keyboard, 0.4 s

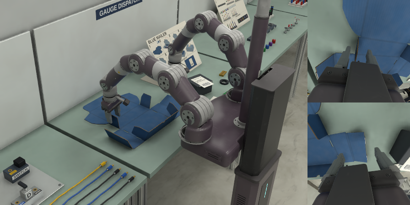R 121 1074 1886, -2 100 -5, 61 6 79, 94. L -181 1115 1653, 5 98 18, 61 -18 77, 50. Base. Camera 1174, 1 53 85, 100 -2 0

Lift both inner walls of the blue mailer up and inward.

L> d5 r45 s48 k2 z44
